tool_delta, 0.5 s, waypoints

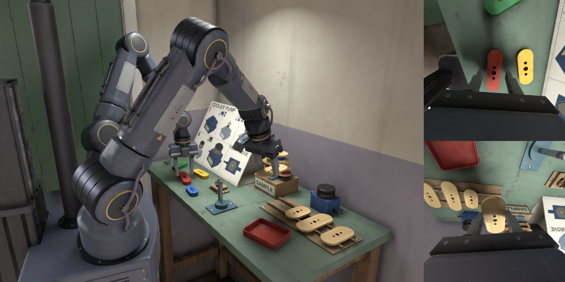R 169 380 918, 26 94 23, -67 0 74, 50. L -124 492 1189, 0 100 0, 95 0 30, 50. Base. Camera 528, -1 29 96, 100 2 0

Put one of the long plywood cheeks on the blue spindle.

R559531475474500428490 L500500500 B500500500
